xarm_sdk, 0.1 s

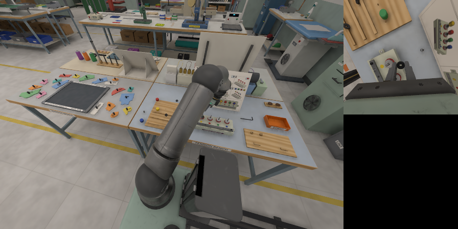R -144 -561 98, 26 0 -97, -32 -94 -8, 22. Base. Camera -48 76 735, 16 -62 -77, -97 -25 0
arm.set_servo_cartesian([-144.5, -561.1, 98.4, -175.0, -14.2, -19.8])
arm.set_gripper_position(168)
base.move(0.0, 0.0, 0.0)

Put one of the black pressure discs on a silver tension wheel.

arm.set_servo_cartesian([-193.3, -548.4, 106.3, -175.1, -9.5, -26.8])
arm.set_gripper_position(107)
